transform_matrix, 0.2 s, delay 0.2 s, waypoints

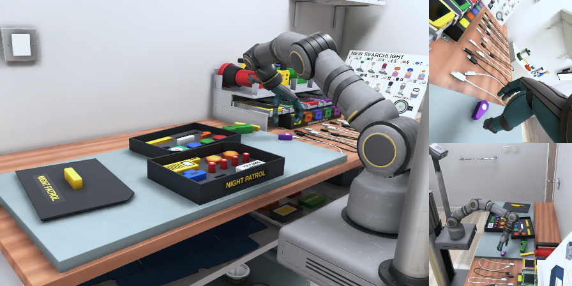R 485 -240 87, -13 8 -99, -52 -85 0, 51, tips 13 7 105, 18 71 106, 3 72 105. Base. Camera -226 747 360, 69 -66 -29, -68 -73 4
matrix: 0.842 -0.522 -0.133 0.485 -0.516 -0.853 0.084 -0.240 -0.157 -0.002 -0.988 0.087; gripper: 0.051; thumb: 0.013 0.007 0.105; index: 0.018 0.071 0.106; middle: 0.003 0.072 0.105
base: 0.000 0.000 0.000

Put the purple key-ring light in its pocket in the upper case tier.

matrix: 0.842 -0.522 -0.133 0.485 -0.516 -0.853 0.084 -0.241 -0.158 -0.002 -0.988 0.078; middle: 0.003 0.071 0.105
base: 0.000 -0.001 0.000
